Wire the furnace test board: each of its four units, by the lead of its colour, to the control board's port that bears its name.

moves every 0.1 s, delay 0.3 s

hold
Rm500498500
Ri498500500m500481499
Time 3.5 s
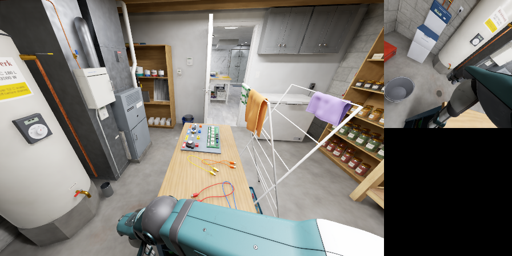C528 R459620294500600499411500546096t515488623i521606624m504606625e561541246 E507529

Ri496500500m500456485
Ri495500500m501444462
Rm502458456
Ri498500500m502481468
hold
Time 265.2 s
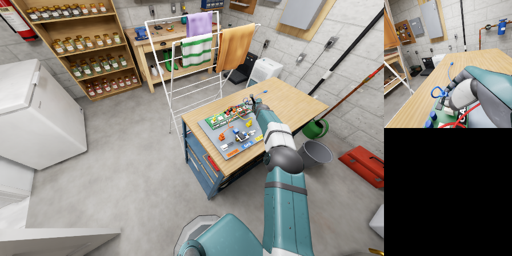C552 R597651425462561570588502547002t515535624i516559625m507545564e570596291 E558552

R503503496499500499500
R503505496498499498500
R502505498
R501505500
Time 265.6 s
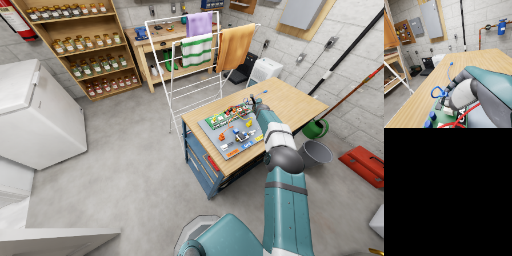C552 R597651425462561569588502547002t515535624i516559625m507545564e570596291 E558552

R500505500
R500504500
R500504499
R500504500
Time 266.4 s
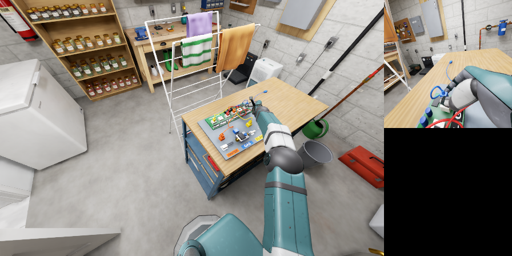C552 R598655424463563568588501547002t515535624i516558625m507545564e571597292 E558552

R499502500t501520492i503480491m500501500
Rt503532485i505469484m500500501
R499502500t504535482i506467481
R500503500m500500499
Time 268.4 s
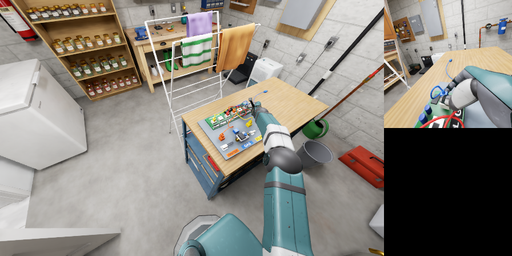C552 R597657424462563568588502547000t515537623i516558625m507545563e570598292 E558552

Rt505531485i506470485
Rt502516494i503484494
Rt499500500i500499500
Rt500498500i500502500
Rt500496500i499504500
Rt500490500i499509500m500500502
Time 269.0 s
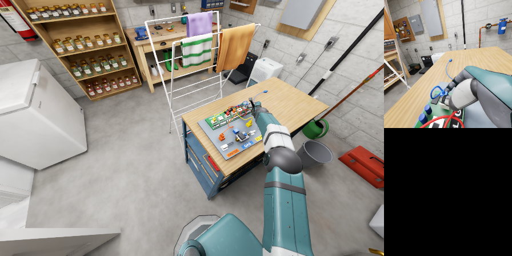C552 R598657424462563568588502547001t515536624i516559625m507545563e571598292 E558552

Rt500490500i499510500m500497504
Rt500493500i499505500m500500505
Ri500501500m500499508
R501495498
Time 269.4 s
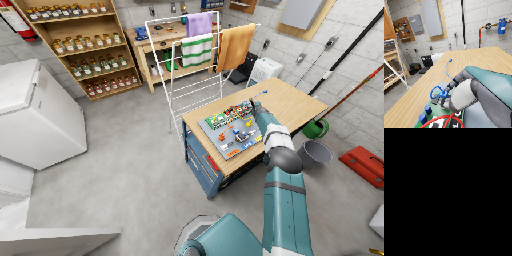C552 R598657424462563568588502547013t515528624i515567625m507544564e570598292 E558552

R503486494m500500502
R505474490500501500500m500500502
R506464487500501500500m500500502
R506462489500501500500
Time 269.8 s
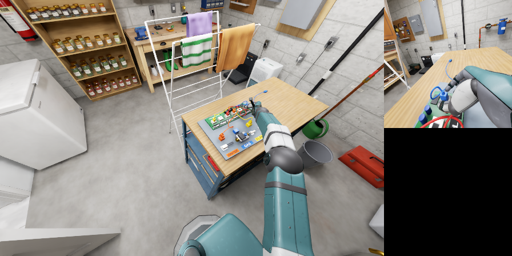C552 R598656423462563568588502547016t515525624i515569625m507543572e570597291 E558552

R504465492m499500502
R502476496
R500488499
hold
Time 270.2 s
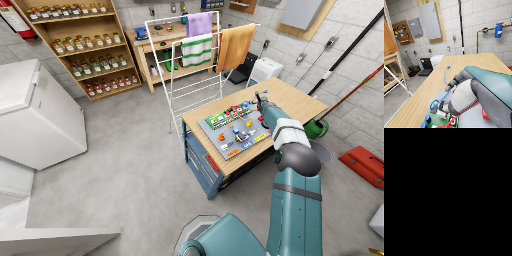C552 R600641419464563569589502545016t515525624i515569625m507543573e571585288 E558552

hold
hold
R501500499
R499500497i500501500
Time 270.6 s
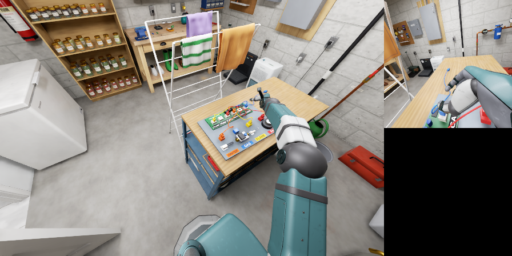C552 R600637418464563569589502545016t515525624i515569625m506543574e570581286 E558552

R487499488497496496500
R472498478494491491500
R460497469493487487500
R454498465492484485500
R451499463491483485500
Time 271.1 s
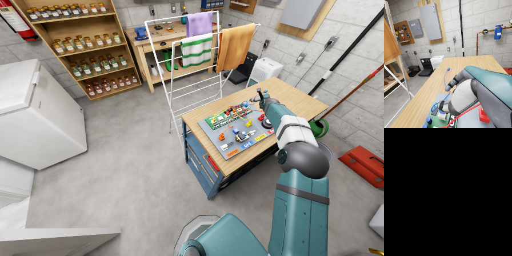C552 R597637415464566566587499549017t515525624i515570625m506543574e568574283 E558552

R451498463491482485500
R450498463491481485500
R449499463492481485500
R449499463492480485500
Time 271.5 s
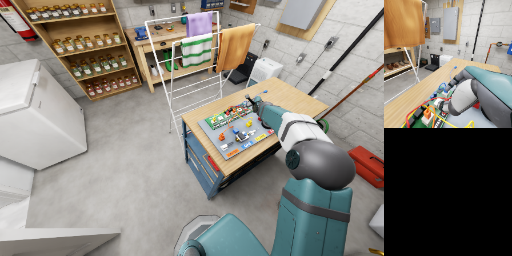C552 R581637402466578552575490565017t515525624i515570625m506543574e562562276 E558552

R449499463493479485500
R448499463493478485500
R448499462494478485500
R448499462494477485500
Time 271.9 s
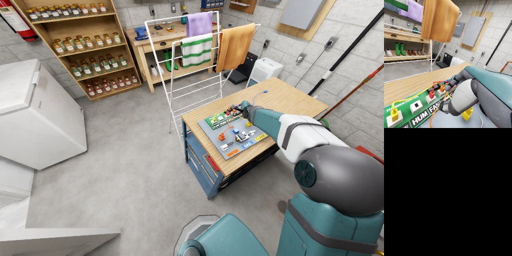C552 R561636385473590534552483584017t515525624i515570625m506543574e555551265 E558552

R448499462495476485500
R447499462495475485500
R446500461496475486500
R446500461496474486500
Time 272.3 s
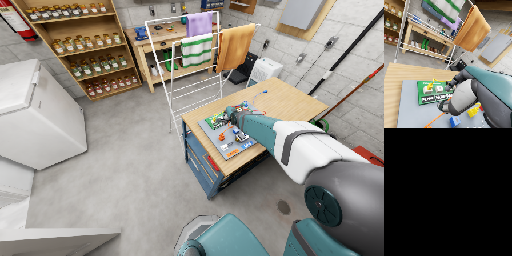C552 R542636369485597520519483597017t515525624i515570625m506543574e548544255 E558552

R448500462497473486500
R453499465498475487500
R459500469498479489500
R468500477499484492500
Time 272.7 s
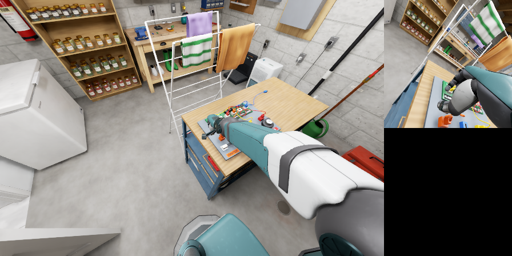C552 R519636350503599512475489596017t515525624i515570625m506543574e541538244 E558552

R477500484499488495500
R486500491499493497500
R493500496
hold
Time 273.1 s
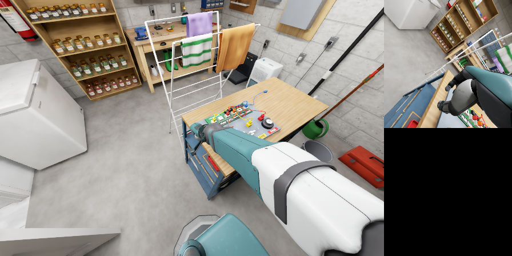C552 R505636339514598513448496585017t515525624i515570625m506543574e539537239 E558552

hold
R500499500
B502500500
B507500500
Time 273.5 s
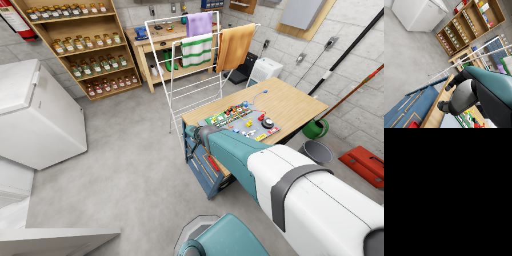C552 R503636337515598513444498583017t515525624i515570625m506543574e539537239 E558552

B514500500
B521500499
B527500499
B533500499
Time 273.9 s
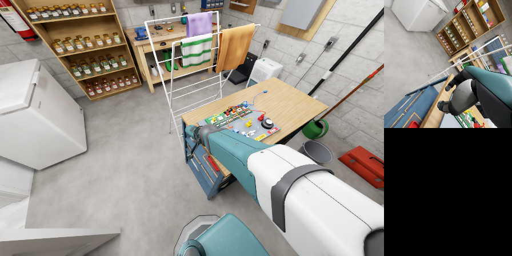C552 R503636337515598513444498583017t515525624i515570625m506543574e539537239 E558552

B538500498
B543500498
B547500498
B552500498
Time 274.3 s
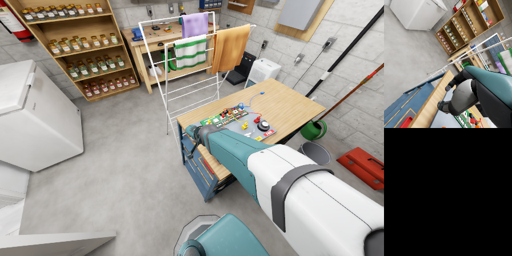C552 R503636337515598513444498583017t515525624i515570625m506543574e539537239 E558552

B557500497
B561500497
B564500497
B567500497
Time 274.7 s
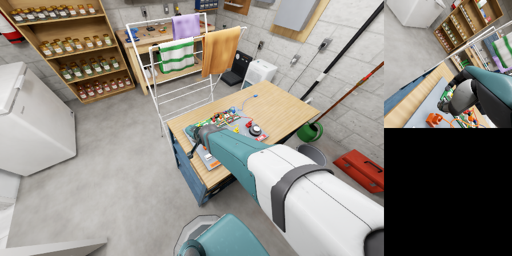C552 R503636337515598513444498583017t515525624i515570625m506543574e539537239 E558552

B570500497
B573500497
B574499496
B575499496
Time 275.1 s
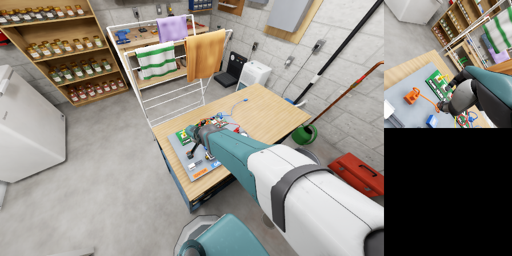C552 R503636337515598513444498583017t515525624i515570625m506543574e542537241 E558552

B576500498
B576500499
B576500497
B575500497
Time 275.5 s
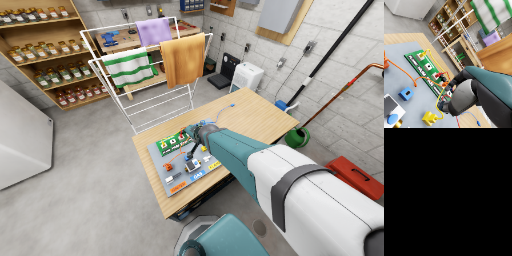C552 R503636337515598513444498583017t515525624i515570625m506543574e542537241 E558552

B574500497
B572500497
B570500497
B567500497
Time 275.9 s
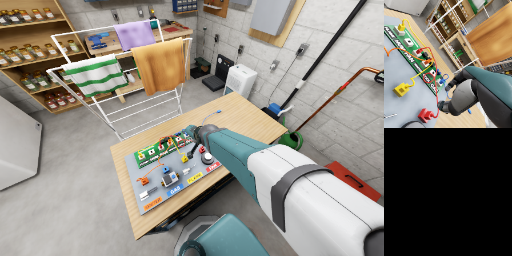C552 R503636337515598513444498583017t515525624i515570625m506543574e539537239 E558552

B564499496
B560500498
B557500499
B553500499
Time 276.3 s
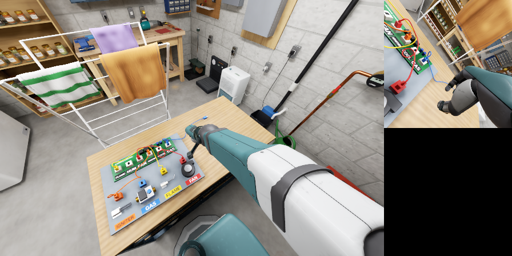C552 R503636337515598513444498583017t515525624i515570625m506543574e539537239 E558552

R501500498 B548500497
B542500498
B537500498
B532500498
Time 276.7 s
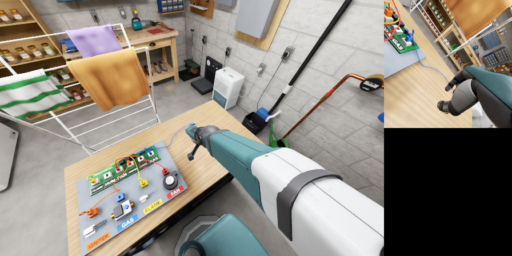C552 R504636335515598513444497583017t515525624i515570625m506543574e543536236 E558552

R499502503500500500500 B526500499
B520500499
B514500500
B508500500
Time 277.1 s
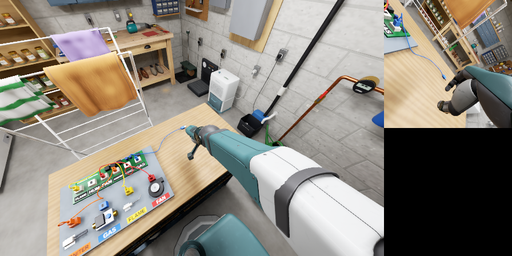C551 R502636337515598514444497583017t515525624i515570625m506543574e538537240 E558552

B503500502
B500500509
R500499499 B500500521
B500500534
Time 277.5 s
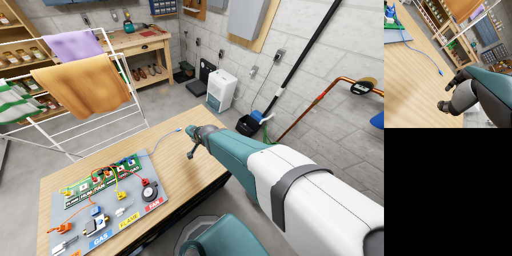C552 R503637337515598513444497583017t515525624i515570625m506543574e538537239 E558552

R499500500 B500500545
B500500555
B500500564
R500500500 B500500571
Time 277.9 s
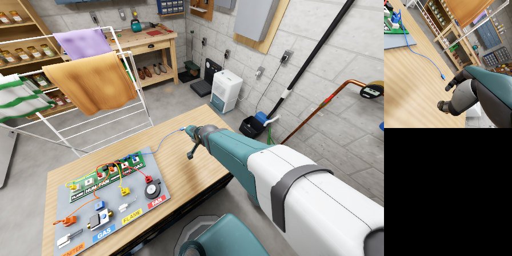C552 R503636337515598513444497583017t515525624i515570625m506543574e539537239 E558552

B500500576
B500500579
B500500580
B500500579
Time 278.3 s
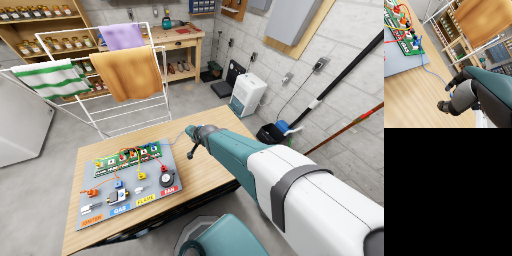C552 R502636337515598513444497583017t515525624i515570625m506543574e538537239 E558552

B500500576
B500500571
B500500564
B500500556
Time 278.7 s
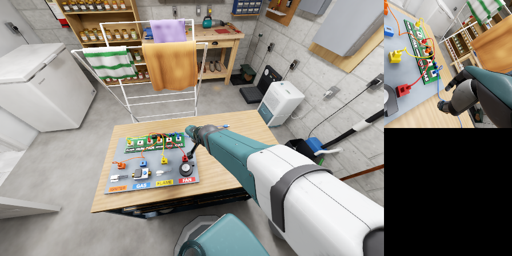C552 R502636337515598513444497583017t515525624i515570625m506543574e539537239 E558552

B500500546
B500500535
B500500523
R501500500 B500500511
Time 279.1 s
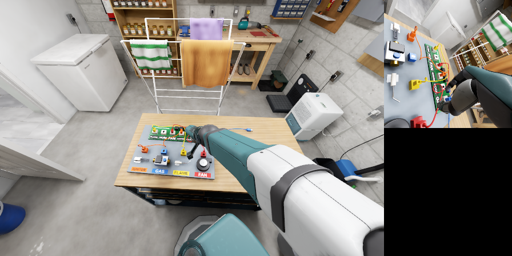C552 R503636337515598513444497583017t515525624i515570625m506543574e539537239 E558552

hold
hold
hold
hold
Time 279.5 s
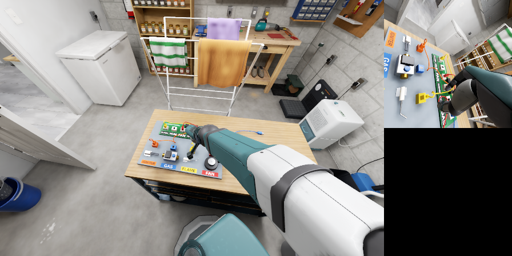C552 R503636337515598513444497583017t515525624i515570625m506543574e539537239 E558552

R519500506500504500500
R539500512500509500500
R553500517500512500500
R559500519500513500500
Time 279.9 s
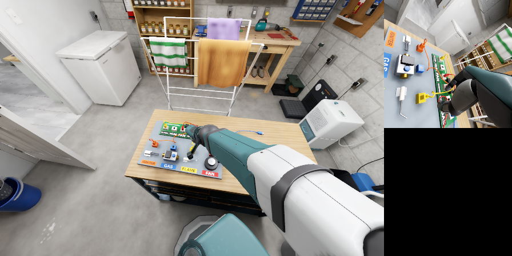C552 R503637338515598513445497583017t515525624i515570625m506543574e539537239 E558552

R563500520500514500500
R565500520500513500500
R566499520500513499500
R566499520500513499500
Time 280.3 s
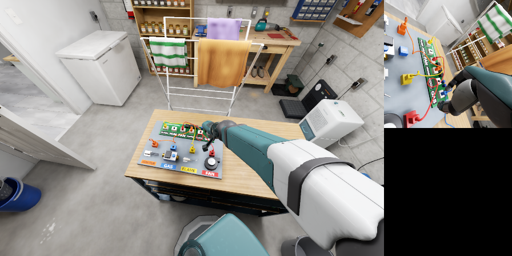C552 R528637346517598510463497593017t515525624i515570625m506543574e544537242 E558552

R566499520501513499500
R566500519501512499500
R566500520501512499500
R566500520500512500500
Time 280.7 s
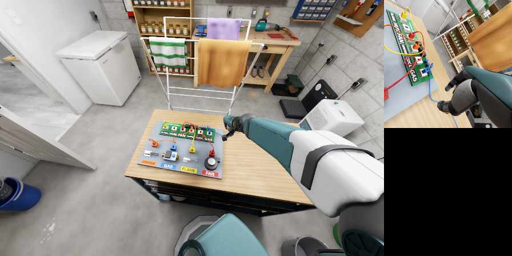C552 R551636353518598506478498598017t515525624i515570625m506543574e548539246 E558552

R566500519500511500500
R565500519501510499500
R564506519501509499500
R561514518500509499500
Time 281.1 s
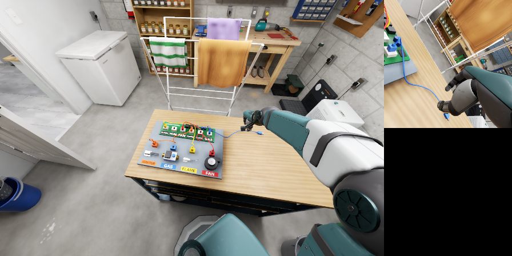C552 R577637361519598503496498600017t515525624i515570625m506543574e556543253 E558552

R553530515500508500500
R542542512501506500500
R531543508501504499500
R522536506501502499500
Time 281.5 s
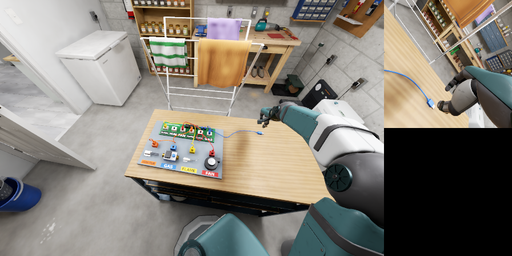C552 R602641369520598500509498600017t515525624i515570625m506543574e565551263 E558552

R512521503
hold
hold
R500500499500500500500
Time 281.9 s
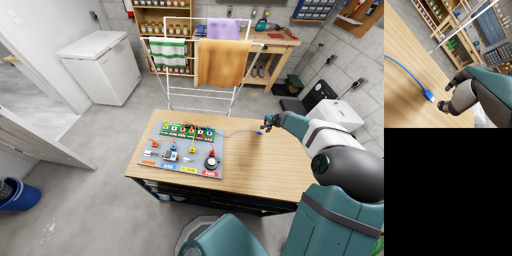C552 R614658373520598500514497599017t515525624i515570625m506543574e573563272 E558552

R499502500t501499500
R492508500500498500500t500503500i500496499m500500499
R485514501500497499500t500499500i499500500m500501500
R484519502500497499500t500503500i500497500m500500499
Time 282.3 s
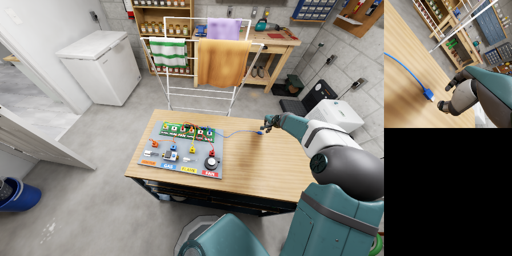C552 R614658373520598500514497599017t515525624i515570625m506543574e574563272 E558552

R488520501500497500500t500501501i500499501m500500501
R494518500t500503500i500497500m501500500
R498514500t500499500i500499500m500500501
R500508501500500500500t500499500
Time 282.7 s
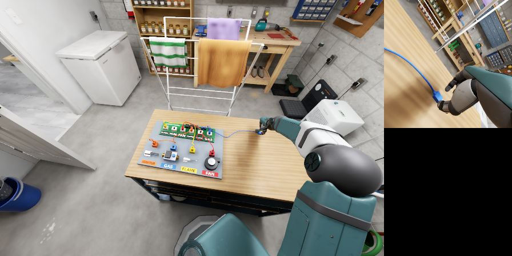C552 R609665373521598501510497599014t515526624i515568625m506543573e572565275 E558552

Rt500499500
hold
Rt500504500i500495500
hold
